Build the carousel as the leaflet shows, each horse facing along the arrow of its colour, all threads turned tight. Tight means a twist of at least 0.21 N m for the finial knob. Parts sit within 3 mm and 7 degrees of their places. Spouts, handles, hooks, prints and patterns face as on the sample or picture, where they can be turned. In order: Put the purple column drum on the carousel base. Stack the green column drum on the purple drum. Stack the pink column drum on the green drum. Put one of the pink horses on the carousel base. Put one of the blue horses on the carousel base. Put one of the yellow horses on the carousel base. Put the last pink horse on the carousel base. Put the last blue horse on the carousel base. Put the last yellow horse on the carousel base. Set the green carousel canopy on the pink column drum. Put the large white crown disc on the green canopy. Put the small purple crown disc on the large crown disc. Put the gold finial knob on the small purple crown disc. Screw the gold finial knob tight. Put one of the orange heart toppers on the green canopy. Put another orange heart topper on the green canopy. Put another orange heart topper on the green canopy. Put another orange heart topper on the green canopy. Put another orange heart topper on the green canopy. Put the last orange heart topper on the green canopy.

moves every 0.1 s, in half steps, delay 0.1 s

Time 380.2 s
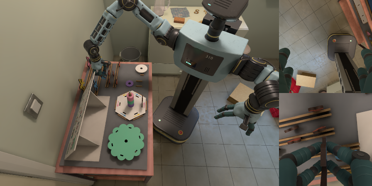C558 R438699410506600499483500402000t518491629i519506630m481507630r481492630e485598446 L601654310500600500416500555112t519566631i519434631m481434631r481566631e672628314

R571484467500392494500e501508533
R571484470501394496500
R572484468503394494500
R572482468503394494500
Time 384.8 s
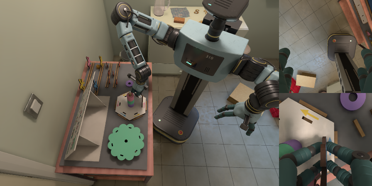C558 R497711383485599509556501583000t518491629i519506629m481507630r481492630e477609431 L601654309500600500416500555112t519566631i519434631m481434631r481566631e672628314

R510502490e494512489
R506504494497500497500
R504506499493500493500
R499506504492500489500
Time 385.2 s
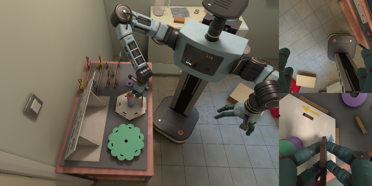C558 R498711382485599509556501583000t518491629i519506629m481507630r481492630e477610430 L601654310500600500416500555112t519566631i519434631m481434631r481566631e672628314

R494506508489500483500
R491506511487500481500
R490510513487500481500i500470479
R493512510490500487500
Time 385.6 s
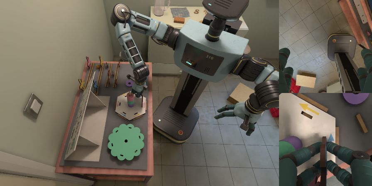C558 R497712382493600504556501583000t518491629i519506629m481507630r481492630e475613437 L601654309500600500416500555112t519566631i519434631m481434631r481566631e672628314

R496514507493500490500
R499514504
hold
R500508503
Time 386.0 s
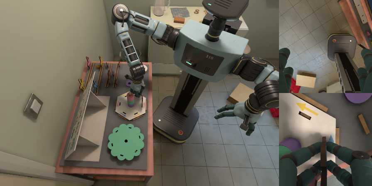C558 R496714383499600499556501583000t518491629i519506629m481507630r481492630e474617443 L601654309500600500416500555112t519566631i519434631m481434631r481566631e672628314

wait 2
R500504503t500512494i500480488m500477486r500523486
Rt500502499i500496498m500496498r500504498
R500502503t500498500i500502500m500502500r500498500
Rt500496500i500504500m500504500r500496500
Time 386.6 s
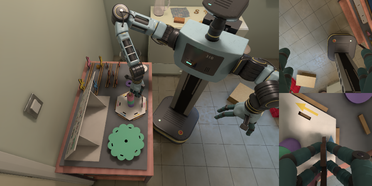C558 R496714383500600499557501582000t518490629i519507630m481508630r481491630e474617444 L601654309500600500416500555112t519566631i519434631m481434631r481566631e672628314

R501500501t500493500i500509500m500509500r500492500
R501494501t500491501i500511501m500510500r500491500
R501480501t500495501i500508501
R503464503m500504501r500496501
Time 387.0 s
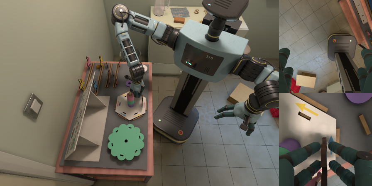C558 R496714383500600499556501583015t518483629i519514630m481515630r481485630e474617444 L601654309500600500416500555112t519566631i519434631m481434631r481566631e672628314

R501430504t500500501
R499400504
R491388511500502500500
R483394520500504500500
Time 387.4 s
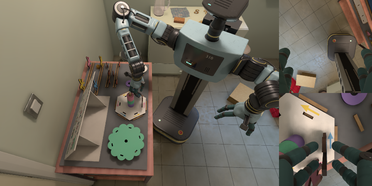C558 R496705383500600499557501582021t518481631i519518631m481519631r481480631e475616449 L601654309500600500416500555112t519566631i519434631m481434631r481566631e672628314

R470422532501506499500e508548574
R458454543501508499500e502588576
R457478548e508570565
R448492559503510500500e539472560
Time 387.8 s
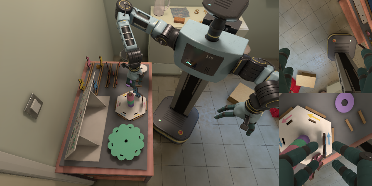C558 R492691387500600499559501581021t518481631i519518631m481519631r481480631e477623462 L601654309500600500416500555112t519566631i519434631m481434631r481566631e672629314

R427496580501518501500e571404562
R404496602501528501500e593386569
R387496619500534500500
R378500627500538500500
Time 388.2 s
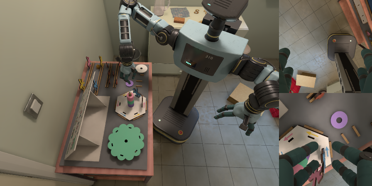C558 R481690398500600499565500576021t518481631i519518631m481519631r481480631e486615472 L601654309500600500416500555112t519566631i519434631m481434631r481566631e672628314

R373502630501538501500
R371502631501538501500
R374502631503538503500
R375502630504538501500
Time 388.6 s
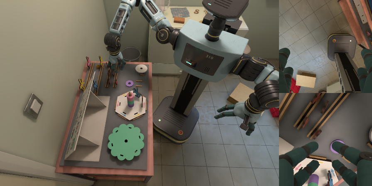C558 R461690418501600498579500561021t518481631i519518631m481519631r481480631e497607480 L601654310500600500416500555112t519566631i519434631m481434631r481566631e672628314

R375502630504536501500
R378502627504534501500
R385502620504530501500
R398504608504526501500
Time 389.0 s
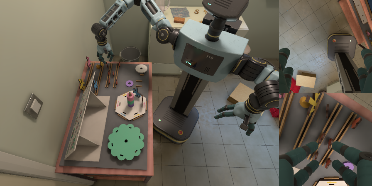C558 R441690439501600499590500543021t518481631i519518631m481519631r481480631e498608482 L601654310500600500416500555112t519566631i519434631m481434631r481566631e672628314

R420506584503518503500
R446508559501512501500
R471506534
hold
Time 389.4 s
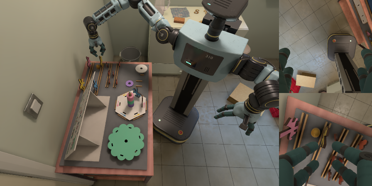C558 R426691454500600499595500532021t518481631i519518631m481519631r481480631e494613481 L601654310500600500416500555112t519566631i519434631m481434631r481566631e672628314

hold
hold
hold
hold
hold
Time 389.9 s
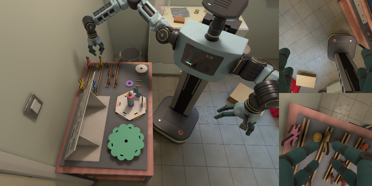C558 R424692455500600500595500531021t518481631i519518631m481519631r481480631e493613480 L601654310500600500416500555112t519566631i519434631m481434631r481566631e672628314

R503498500
R504498499
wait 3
R504500499500510500500
R506506494500522500500
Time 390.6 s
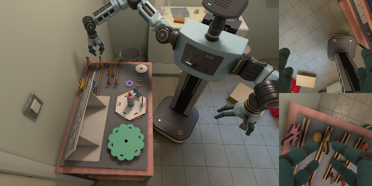C558 R425692455500600500595500531021t518481631i519518631m481519631r481480631e493613480 L601654310500600500416500555112t519566631i519434631m481434631r481566631e672628314

R510514490500542500500
R511526486501554501500
R511550489501548501500
R509574492500532500500e482524496
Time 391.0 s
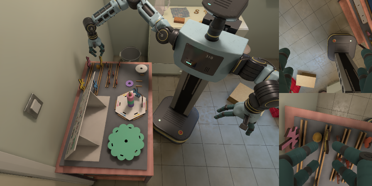C558 R425694454500600500599500513021t518481631i519518631m481519631r481480631e493613480 L601654310500600500416500555112t519566631i519434631m481434631r481566631e672628314

R506588497
R504590499
R503574500
R504556501
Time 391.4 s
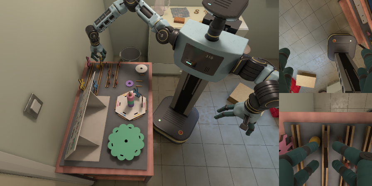C558 R426707453500600500600500499021t518481631i519518631m481519631r481480631e489617479 L601654310500600500416500555112t519566631i519434631m481434631r481566631e672628314

R504532501
hold
hold
hold
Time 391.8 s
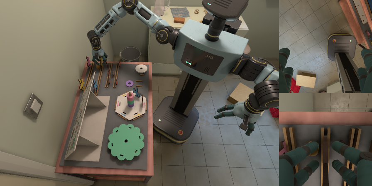C558 R426714453500600500600500499021t518481631i519518631m481519631r481480631e487620478 L601654310500600500416500555112t519566631i519434631m481434631r481566631e672628314

hold
R503500500t500505500i500496501m500495500r500506500
hold
Rt500505500i500496500m500494500r500506500
R501500501t500505500i500495500m500494500r500506500
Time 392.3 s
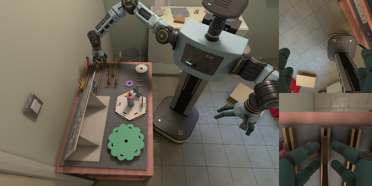C558 R426715453500600500600500499016t518484631i519516631m481516631r481484631e487620478 L601654310500600500416500555112t519566631i519434631m481434631r481566631e672628314

Rt500505500i500494500m500494500r500506500
Rt500505500m500494500r500506500
Rt500505500i500495500m500494500r500506500
R503498500t500503500m500499500r500501500
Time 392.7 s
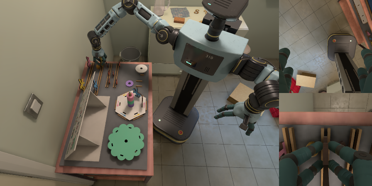C558 R426715453500600500600500499005t518490631i519511631m481510631r481490632e487620478 L601654310500600500416500555112t519566631i519434631m481434631r481566631e672628314

Rt500509496i500485493m500485493r500515493
Rt500517490i500472483m500472482r500529482
Rt500524484i500463473m500463472r500537472
R503496500i500465474m500464473
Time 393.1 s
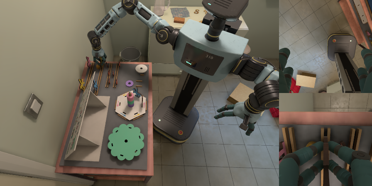C558 R426715453500600500600500499000t518492631i519509631m481508631r481492631e487620478 L601654310500600500416500555112t519566631i519434631m481434631r481566631e672628314

R503480500t500522486m500465474
R506460497500498500500r500535474
R516440482501488501500t500521487
R532428461503474500500
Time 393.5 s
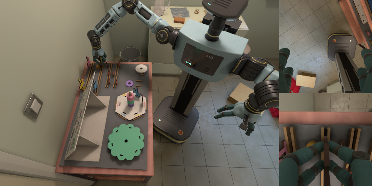C558 R426712453500600500600500499000t518493630i519508631m481508631r481493631e488619478 L601654310500600500416500555112t519566631i519434631m481434631r481566631e672628314

R550428434504452501500
R568434412506432500500
R580450396507414501500
R586464388507402501500
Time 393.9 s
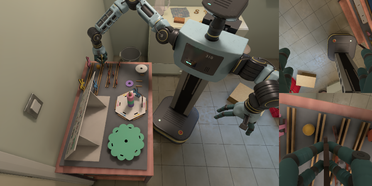C558 R433702444499600502598500521000t518493630i519508631m481508631r481493631e492613479 L601654310500600500416500555112t519566631i519434631m481434631r481566631e672628314

R586476388507396504500e496504496
R585484389507392504500
R583488391506392506500
R583490391503392506500
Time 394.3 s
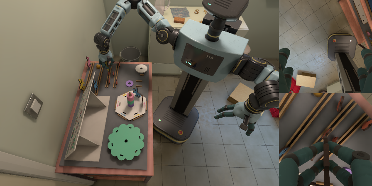C558 R446697426495600506572500569000t518493630i519508631m481508631r481493631e492611478 L601654309500600500416500555112t519566631i519434631m481434631r481566631e672628314

R583492391503392506500
R586492391501392507500
R586492388500394508500
R588494386499398507500
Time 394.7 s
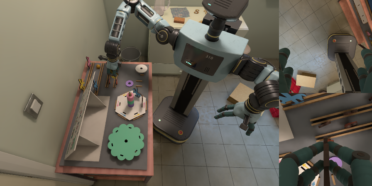C558 R459695408488599503520499598000t518493630i519508631m481508631r481493631e487617475 L601654309500600500416500555112t519566631i519434631m481434631r481566631e672628314

R582502392497408506500
R572516407496424504500
R553544431496448504500
R534568455497468503500
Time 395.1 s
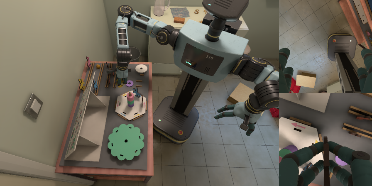C558 R472696390485599496467499594000t518493630i519508631m481508631r481493631e477637469 L601654309500600500416500555112t519566631i519434631m481434631r481566631e672628314

R521574476
R513564490
R506542497
R503522500
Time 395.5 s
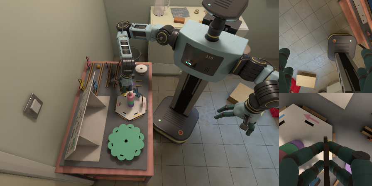C558 R476706384485599493454499589000t518493630i519508631m481508631r481493631e476655464 L601654309500600500416500555112t519566631i519434631m481434631r481566631e672628314

R501508501
hold
hold
hold
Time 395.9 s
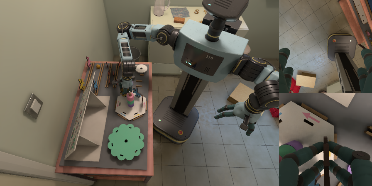C558 R476709384484599493454499589000t518493630i519508631m481508631r481493631e476656464 L601654309500600500416500555112t519566631i519434631m481434631r481566631e672628314

hold
hold
R500498503
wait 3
R503502503
R503506503503500500500
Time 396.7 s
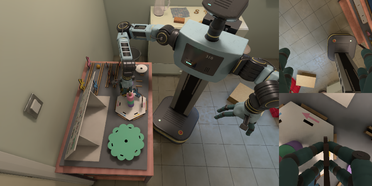C558 R476709384484599493454499589000t518493630i519508631m481508631r481493631e476655464 L601654309500600500416500555112t519566631i519434631m481434631r481566631e672628314

R504510504
R504510504
R503510503
R507506501
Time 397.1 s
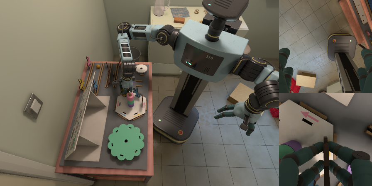C558 R476710384485599494454498589000t518493630i519508631m481508631r481493631e477656464 L601654309500600500416500555112t519566631i519434631m481434631r481566631e672628314

R511504503
R516502504
R516502504t500521488m500465473
R516502504
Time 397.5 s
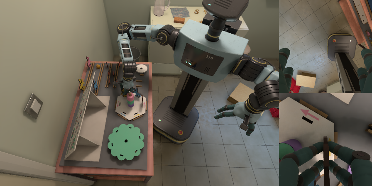C558 R478711384484599494454498589000t518493630i519508631m481508631r481493631e477657464 L601654309500600500416500555112t519566631i519434631m481434631r481566631e672628314

R516502504
R514502503501500499500
R508504503503500494500
R503506503506500489500
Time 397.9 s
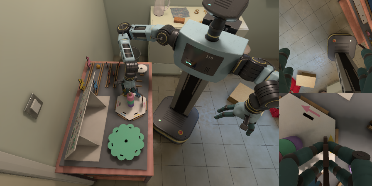C558 R479711385484599494454498589000t518493630i519508631m481508631r481492631e477657464 L601654309500600500416500555112t519566631i519434631m481434631r481566631e672628314

R496506501507500485500
R492508500510500482500
R489508497512500480500
R489510497510500482500
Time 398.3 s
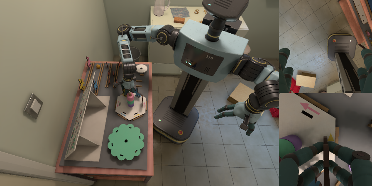C558 R479712385490599497454498589000t518493630i519508630m481508631r481492631e477659462 L601654310500600500416500555112t519566631i519434631m481434631r481566631e672628314

R492514497506500486500
R497516500504500490500
R499514501
hold
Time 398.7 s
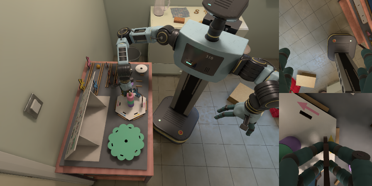C558 R478714384499600502454498589000t518493630i519508631m481508631r481492631e477663460 L601654309500600500416500555112t519566631i519434631m481434631r481566631e672628314

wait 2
R501504501t500514493i500476485m500475484r500525484
R501502501t500503498i500494497m500494497r500506497
Rt500498500i500502500m500502500r500498500
R500500503t500497500i500503500m500503500r500496500
